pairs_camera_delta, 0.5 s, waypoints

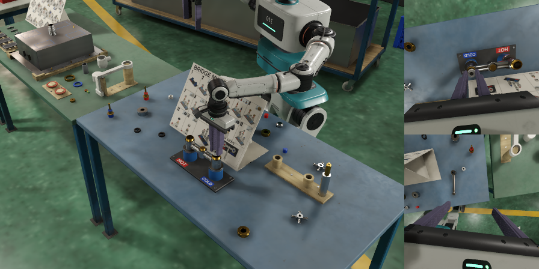R -48 -533 2065, 1 80 61, -42 -55 72, 128. L 52 56 1619, 0 80 61, -67 -45 59, 22. Base. Camera 1168, 0 -79 -61

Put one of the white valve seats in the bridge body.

R: position x=+0 y=+0 z=+0 | L: position x=+3 y=+10 z=+8 grip=-11 | base forward=+0 left=+0 turn_left=+0.0
